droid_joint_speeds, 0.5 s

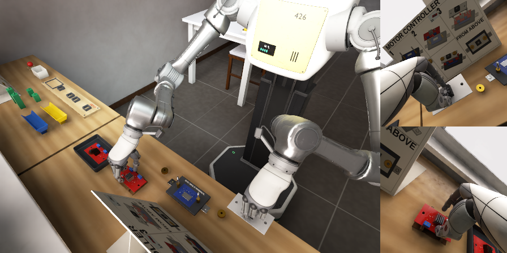R joints 35 28 -37 93 17 -76 46, 717 -189 48, 0 0 -100, 100 0 0, 25, tips 14 22 134, 17 79 136, 7 47 80, -11 43 71. L joints 29 37 -36 123 20 -94 54, 603 203 129, 0 0 -100, -100 0 0, 14, tips 15 -29 134, 16 -69 136, 7 -49 67, -11 -47 61. Torso joints 756. Base. Camera 924 274 690, -55 -49 -68, -66 75 0

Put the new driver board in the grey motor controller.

[-0.01, -0.01, -0.01, -0.03, -0.02, 0.04, 0.00, 0.77, 0.002, 0.005, 0.000, 0.000, -0.005, -0.001, 0.000, 0.000, 0.000, 0.000, 0.000, 0.000, 0.00, 0.00, 0.00, 0.00, 0.00, 0.00, 0.00, 1.00, 0.000, 0.000, 0.000, 0.000, 0.000, 0.000, 0.000, 0.000, 0.000, 0.000, 0.000, 0.000, 0.000, 0.000, 0.000, 0.000]
